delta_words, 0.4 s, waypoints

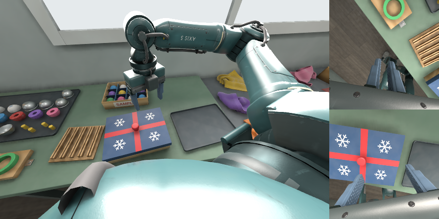R -56 271 287, -1 100 1, 81 0 59, 85. L -498 236 31, 0 100 0, 66 0 75, 15. Base. Head -29 48. Camera 460, 0 74 67, 100 0 0

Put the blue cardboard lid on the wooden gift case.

R right 23 up 15 away 13 tipaway 0 open 25 L right 0 B500500500 E501500
